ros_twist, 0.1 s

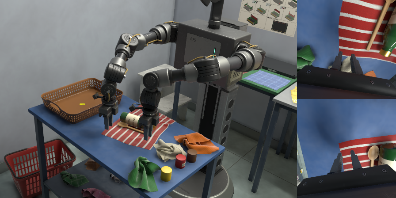R 658 -139 50, 0 1 -100, -94 -35 0, 26. L 587 60 57, 0 0 -100, -97 -25 0, 26. Base. Camera 1591 918 947, -67 -58 -47, -68 73 7

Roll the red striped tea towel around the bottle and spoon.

right_twist: {linear: {x: 0.000, y: 0.000, z: 0.000}, angular: {x: 0.02, y: -0.02, z: -0.06}}
right_gripper: {position: 0.026}
left_twist: {linear: {x: 0.008, y: -0.006, z: -0.008}, angular: {x: 0.01, y: 0.03, z: 0.05}}
left_gripper: {position: 0.026}
cmd_vel: {linear: {x: 0.000, y: 0.000}, angular: {z: 0.00}}
